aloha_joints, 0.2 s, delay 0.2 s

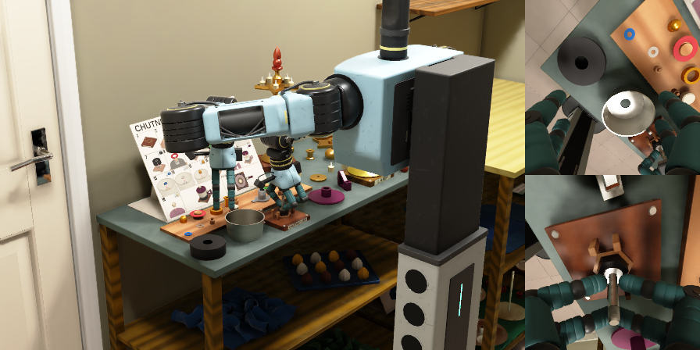R joints 67 13 -98 92 -113 90 -84, 376 -20 29, -3 -20 -98, 98 -21 1, 9, tips 19 -12 109, 19 13 109, -19 6 108, -19 -6 108. L joints 83 58 -96 120 -100 81 21, 403 200 129, 0 0 -100, 74 -68 0, 101, tips 18 59 131, 19 -59 131, -19 -59 131, -19 59 131. Torso joints 736. Base. Camera -919 1446 887, 64 -67 -36, -73 -69 -1
[1.442, 1.012, -1.674, 2.094, -1.745, 1.420, 0.358, 0.91, 0.018, 0.059, 0.131, 0.019, -0.059, 0.131, -0.019, -0.059, 0.131, -0.019, 0.059, 0.131, 1.177, 0.220, -1.709, 1.612, -1.966, 1.578, -1.466, 0.08, 0.019, -0.012, 0.109, 0.019, 0.013, 0.109, -0.019, 0.006, 0.108, -0.019, -0.006, 0.108, 0.736, 0.000, 0.000, 0.000]

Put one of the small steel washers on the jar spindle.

[1.442, 1.011, -1.674, 2.094, -1.744, 1.420, 0.358, 0.91, 0.018, 0.059, 0.131, 0.019, -0.059, 0.131, -0.019, -0.059, 0.131, -0.019, 0.059, 0.131, 1.178, 0.220, -1.708, 1.613, -1.965, 1.579, -1.466, 0.05, 0.019, -0.011, 0.109, 0.019, 0.012, 0.109, -0.019, 0.005, 0.108, -0.019, -0.005, 0.108, 0.736, 0.000, 0.000, 0.000]
